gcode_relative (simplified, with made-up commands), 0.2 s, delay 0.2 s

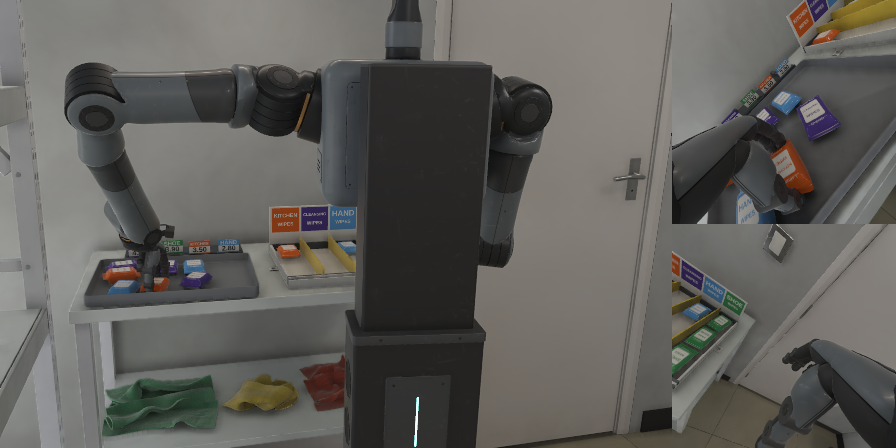R 424 -315 252, 0 0 -100, 100 0 0, 96, tips 17 -13 122, 29 106 123, 6 107 125, -18 107 121. L 347 497 23, 0 -1 -100, -99 13 0, 61, tips 17 -8 124, 27 -86 125, 6 -85 124, -13 -41 62. Base. Camera -1057 233 511, 97 -10 -24, -10 -99 2

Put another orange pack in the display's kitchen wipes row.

T2 G91 G1 X3.0 Y-8.3 Z17.8 A0.0 B0.0 C0.3 S41.6
T2 M100 (index) -0.1 1.0 0.0
T2 M100 (middle) 0.0 1.2 0.1
T2 M100 (ring) -0.1 -1.0 -1.2
